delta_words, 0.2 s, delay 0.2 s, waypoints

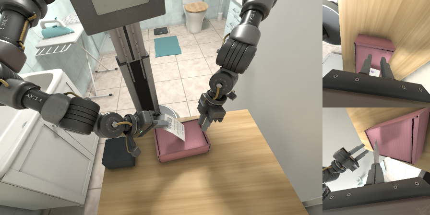R -45 469 315, 72 59 36, -64 77 1, 0. L 106 525 337, -25 95 -16, 19 -11 -98, 26. Base. Camera 645, -9 76 64, 99 12 0

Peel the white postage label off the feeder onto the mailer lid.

R right 50 up 5 near 12 tipaway 3 ccw 16 tipleft 4 close 1 L right 0 tipaway 0 B500500500
